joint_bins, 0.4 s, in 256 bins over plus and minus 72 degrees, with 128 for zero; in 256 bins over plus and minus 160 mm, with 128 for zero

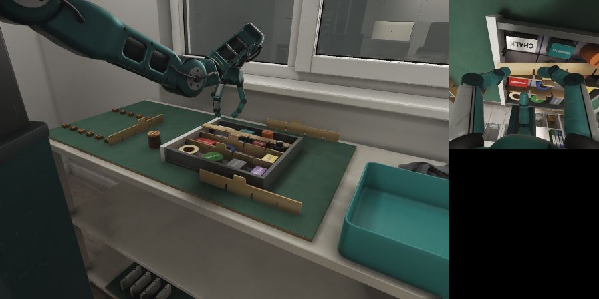R joints 35 54 59 42 -109 123, 543 -243 115, -17 13 -98, -74 -67 4, 57, tips 0 -36 153, 31 18 152, -32 19 152. Torso joints 568. Base. Camera -342 -352 407, 89 10 -43, 12 -99 1

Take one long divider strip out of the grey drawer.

129 118 140 129 133 125 98 128 128 128 128 128 128 128 128 128 128 128 128 128
